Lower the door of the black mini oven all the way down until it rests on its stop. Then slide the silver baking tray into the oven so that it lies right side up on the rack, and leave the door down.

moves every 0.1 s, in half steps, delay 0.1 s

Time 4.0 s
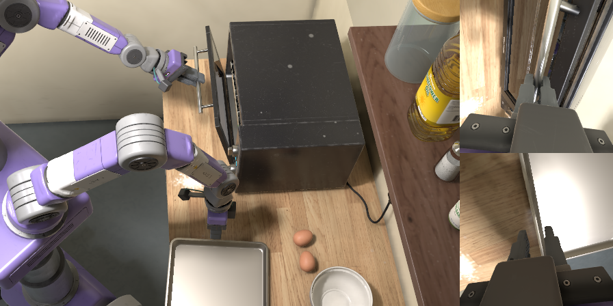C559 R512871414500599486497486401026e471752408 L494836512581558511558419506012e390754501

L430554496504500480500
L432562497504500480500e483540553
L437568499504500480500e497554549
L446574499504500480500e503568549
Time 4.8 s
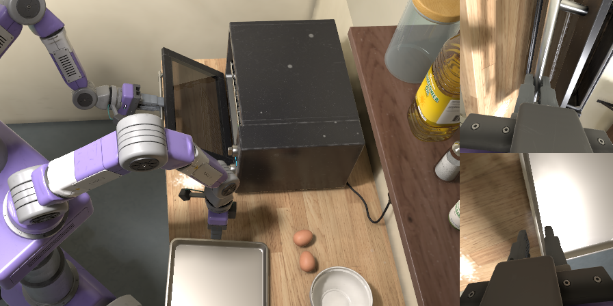C559 R512871414500599486497486401026e471752408 L471862509595529512528404503012e385777522

L482588505502498480500
L490580505502500482500
L496566505502500486500
L500552506502498488500e509570492
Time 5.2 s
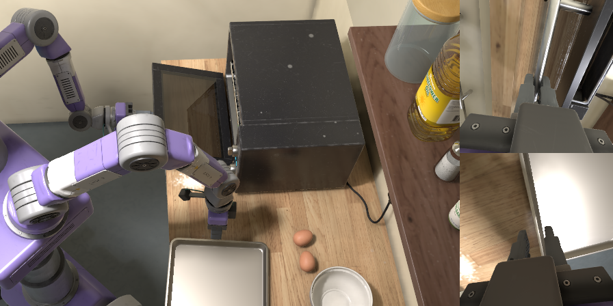C559 R512871414500599486497486401026e471752408 L468879509598513511513401501012e387803527

L503544505501498490500
L504538506502498494500
L504532506501498496500
L503522505501498498500
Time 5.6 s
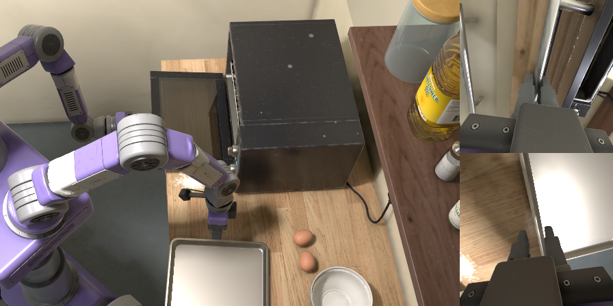C559 R512871414500599486497486401026e471752408 L468888509599505512505400501012e388816525

L502510507
hold
hold
L500502506500498500516
hold
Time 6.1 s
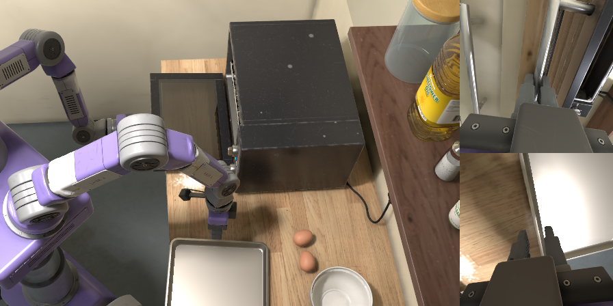C559 R512871414500599486497486401026e471752408 L468890509599504512504400500012e388820525

L500500506
hold
hold
hold
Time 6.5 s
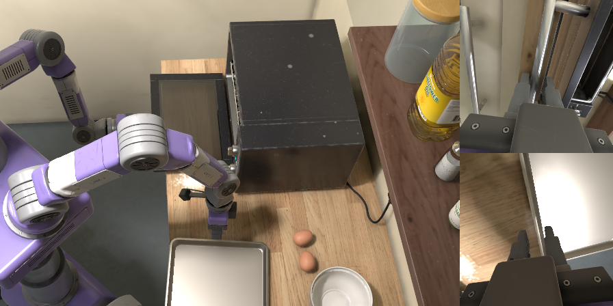C559 R512871414500599486497486401026e471752408 L468890510599504513504400500028e388820525

R500504500 L498500499
R505512497 L488500498
R508524494 L472498497
R511542493 L446498493
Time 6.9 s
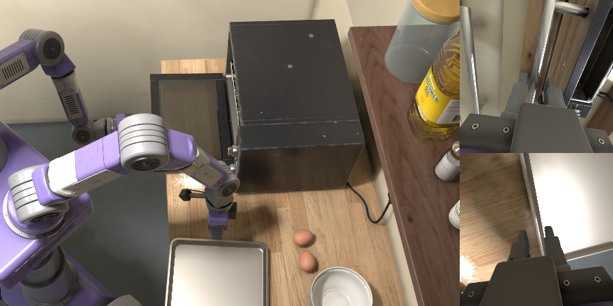C559 R513873414500599486497486401026e472754409 L466890509599504513504400501028e387819526

R511556491500498500500 L423498490
R507550492 L416496487
R502538494 L422496489
R499526496 L444498492
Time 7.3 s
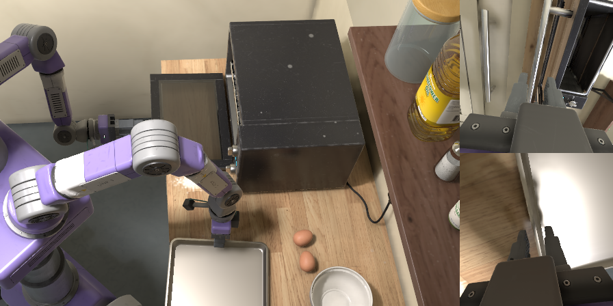C559 R514883412500599486498486401026e478762410 L450889507599504513504400501028e380819530

R499518496 L468500496
R501510498 L486500498
hold
hold
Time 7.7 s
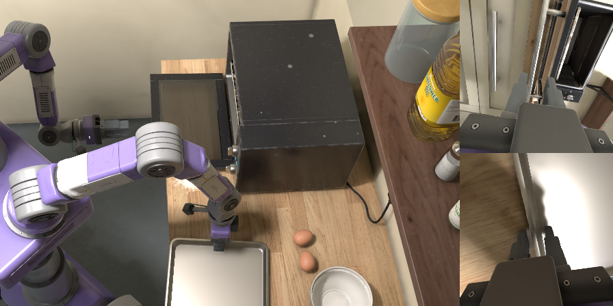C559 R514886412500599486498486401026e479763410 L443889506599504513504400501028e378820531

hold
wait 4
R501504498500500500474
hold
hold
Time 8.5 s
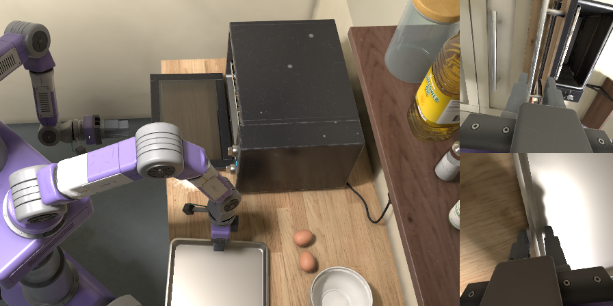C559 R514886412500599486498486401026e479763410 L443889506599504513504400500028e378820531

R501504498 L502500501
hold
hold
R500502500500500500500
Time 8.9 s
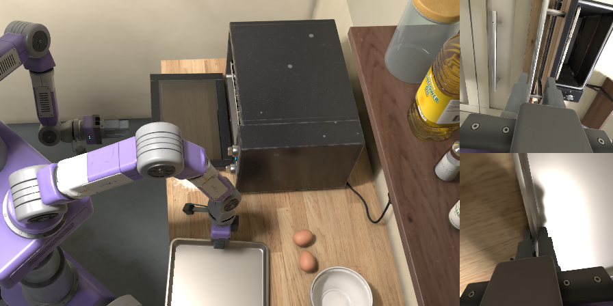C559 R514886412500599486498486401011e479763411 L444889506599504513504400501028e378820531

R498494499496500501500
R499480497494500500500
R497456495487498500500
R492434491481496500500e470458509
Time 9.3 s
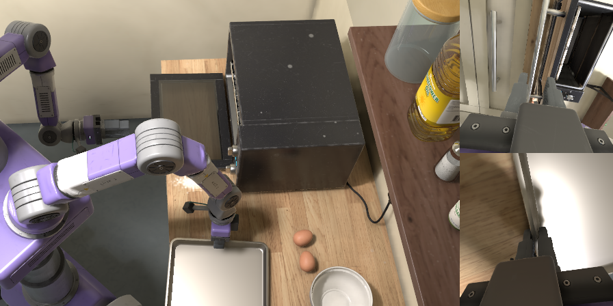C559 R514883411500598481498481402010e476760414 L444889506599504513504400500028e378819531

R480416491479490499500e456444507
R466406493479482499500
R446412510481474500500
R429426525485470499500
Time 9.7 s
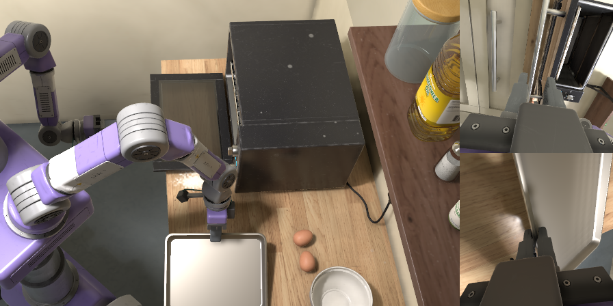C559 R510868409502595468506468405009e468750414 L444889506599504513504400500028e378820531

R421442537490468499500
R418452545494468500500
R417460553496466501500
R418464557498466499500
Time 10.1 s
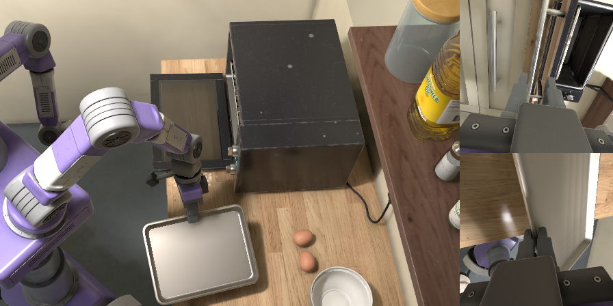C559 R491853418513592464530461413009e451736411 L444889506599504513504400500028e378820531

R419468562498468499500
R420472564498468499500
R423474568497466501500
R425474570499466502500
